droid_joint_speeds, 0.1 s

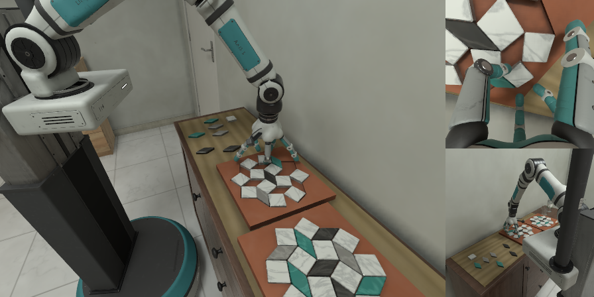R joints 2 55 91 12 35 -94, 638 13 857, 1 11 -99, 12 99 12, 55, tips 0 -37 147, 102 -33 138, 21 27 146, -21 28 146, -102 -33 138. Torso joints 779. Base. Camera 486 -600 1315, 0 82 -57, 100 -4 -6

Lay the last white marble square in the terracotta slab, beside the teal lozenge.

[-0.17, -0.11, 0.12, -0.07, -0.04, 0.09, 0.62, 0.000, 0.000, 0.000, 0.017, -0.008, -0.014, 0.000, 0.000, 0.000, 0.000, 0.000, 0.000, -0.017, -0.003, -0.013, -0.001, 0.000, 0.000, 0.00]
